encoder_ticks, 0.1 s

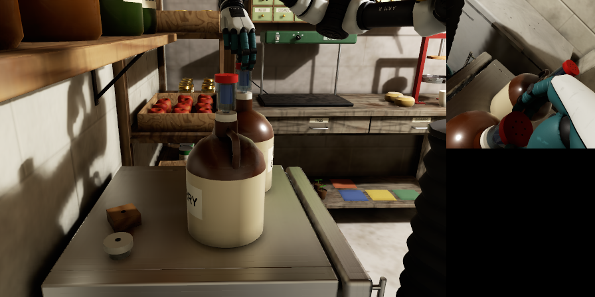R joints 24 85 88 122 -103 -65, 346 -495 331, -3 2 -100, 25 97 1, 36, tips 14 21 124, 24 72 125, 6 72 124, -10 43 56, -22 42 51. Torso joints 416. Base. Camera 772 291 415, -40 -86 -32, -91 42 0
2317,3016,3050,3440,881,1309,36,14,21,124,24,72,125,6,72,124,-10,43,56,-22,42,51,416,0,0,2048

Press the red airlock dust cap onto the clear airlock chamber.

2334,3002,3049,3428,862,1321,21,19,58,110,21,54,120,5,55,119,-10,43,56,-21,41,51,416,0,0,2048
